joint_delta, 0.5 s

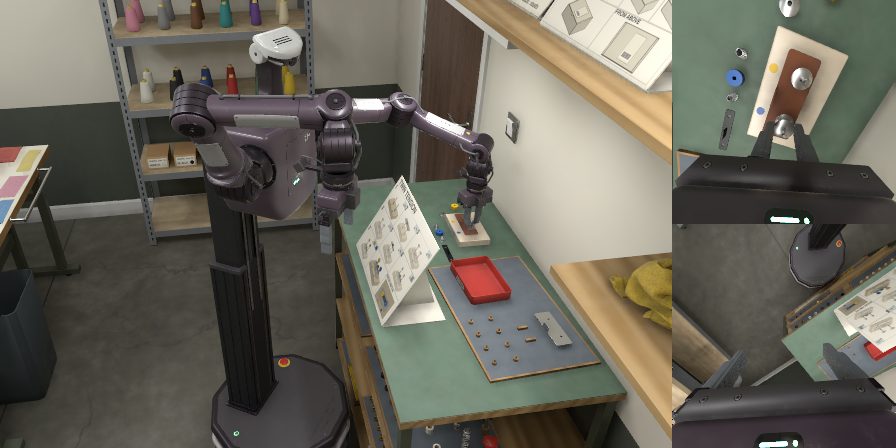R joints -1 146 17 104 -84 57 117, 395 -347 497, 0 0 -100, 0 100 0, 110. L joints 80 50 -103 51 -70 8 48, 546 475 76, 0 -1 -100, 70 71 0, 28. Torso joints 843. Base. Camera 830 -1355 1238, -33 77 -55, 92 39 -1

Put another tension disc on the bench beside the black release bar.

L539524512541455485508489 B500500500
